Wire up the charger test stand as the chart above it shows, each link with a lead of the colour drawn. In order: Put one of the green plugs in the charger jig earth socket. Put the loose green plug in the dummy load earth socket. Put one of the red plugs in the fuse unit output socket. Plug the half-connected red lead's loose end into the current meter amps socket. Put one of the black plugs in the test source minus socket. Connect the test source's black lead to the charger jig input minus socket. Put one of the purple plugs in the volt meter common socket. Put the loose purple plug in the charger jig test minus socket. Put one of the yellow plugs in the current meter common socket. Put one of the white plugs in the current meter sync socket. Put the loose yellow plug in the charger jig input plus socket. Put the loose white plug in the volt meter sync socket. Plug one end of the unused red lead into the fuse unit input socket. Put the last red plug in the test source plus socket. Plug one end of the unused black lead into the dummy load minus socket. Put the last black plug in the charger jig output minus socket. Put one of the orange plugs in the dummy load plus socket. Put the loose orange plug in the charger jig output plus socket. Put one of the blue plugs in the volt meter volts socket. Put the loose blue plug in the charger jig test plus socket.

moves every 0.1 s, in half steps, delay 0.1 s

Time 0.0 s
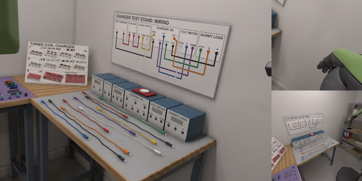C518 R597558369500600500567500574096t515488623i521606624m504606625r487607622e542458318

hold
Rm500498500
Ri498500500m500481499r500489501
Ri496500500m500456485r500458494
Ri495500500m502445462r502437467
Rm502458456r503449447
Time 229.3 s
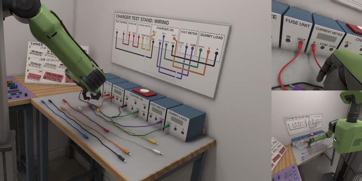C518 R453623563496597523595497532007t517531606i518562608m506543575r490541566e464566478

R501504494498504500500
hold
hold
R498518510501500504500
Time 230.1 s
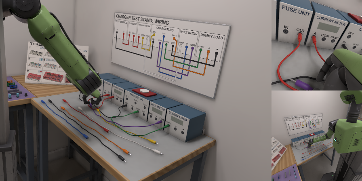C518 R452632566491597522595502530007t517531606i518562608m506543575r490541566e459570479

R497526504499500504500
R500514502
hold
hold
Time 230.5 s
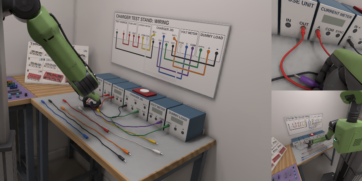C518 R451635566489597521595504530007t517531606i518563608m506543575r490541566e457572480

Rt500504501i500496500
Ri500495500
Rt500504500
Rt500503500i501495500
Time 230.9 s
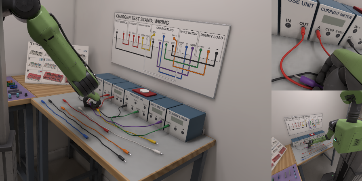C518 R452635566489597521595504530002t518534606i518560608m506543575r490541566e457572480

Ri501495500
Rt500502500i501495500
Rt500497500i501494499
Ri501494499
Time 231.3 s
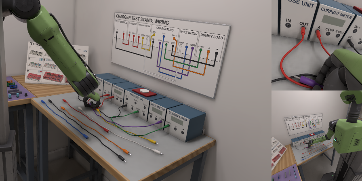C518 R452635566489597521595504530000t518536606i519555608m506543575r490541566e457572480

Rt500500499i500498499
Rt500505498i500497497m500500498r500500498
Rt501508497i501494496m500500497r500500497
R498504498t501508497m500500497
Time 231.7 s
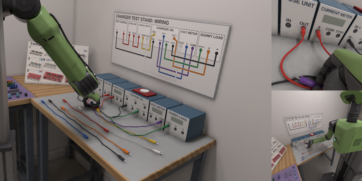C518 R452635567489597521595504530000t518536605i519553607m506543573r490541564e457572480

R499502494m500500497r500500497
R504496480m500500497r500500497
R512490462501500496500m500500497
R523480437503502495500t501507497i501493497m500500497r500500497
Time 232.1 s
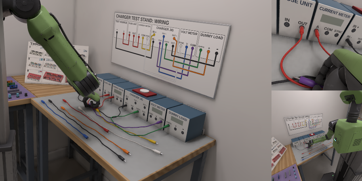C518 R453634563490597521595503530000t518537606i520553607m506543569r490541561e460570477

R531470431506504493500t500505498i500495498m500500497
R533454480510516492500t500503499i500497499m500500497r500501497
R534444544514532493500t500504498i500496498m500500497
R529450577511544494500t500504498m500501498r500501499
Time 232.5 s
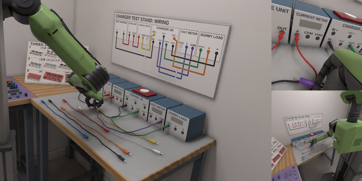C518 R460625559498596529598497519000t518536606i519553608m507544565r490541557e467563476

R524466572506548499500r500501500
R518478551504544503500
R514484531502536502500i500497498
R507490514500522502500
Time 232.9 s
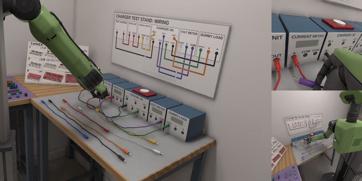C518 R464620570507595531599497488000t517536606i519553608m507544564r490542557e459568489

R503496505500508500500m500500501
hold
hold
hold
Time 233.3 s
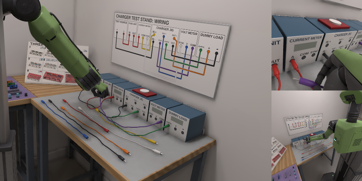C518 R464620571508595531599497485000t517536606i519553608m507544565r490542557e458568490

hold
B500500495
B500500482
B500500464
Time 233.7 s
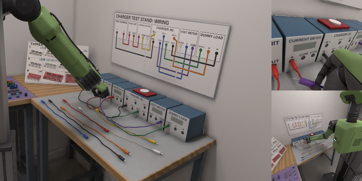C518 R466620570508595530599497483000t517536606i519553608m507544565r490542557e459568488

R503500496 B500500447
B500500437
B500500435
R500500500 B500500441
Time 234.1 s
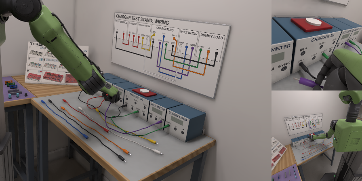C518 R487620552513595529594497467000t517536606i519553608m507544565r490542557e466568473

B500500455
B500500473
R498498502
R497498504
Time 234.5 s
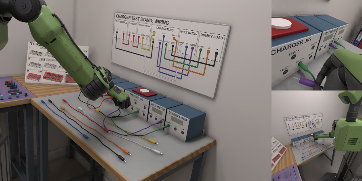C518 R497620541516595528591497459000t517536606i519553608m507544565r490542557e469568464

hold
hold
hold
hold
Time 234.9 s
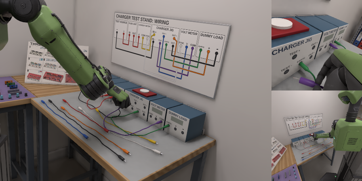C518 R497620541515595528591497459000t517536606i519553608m507544565r490542557e469568465

R500502500502512502500
R498504502504526503500
R495506503505540505500
R495506505505546505500
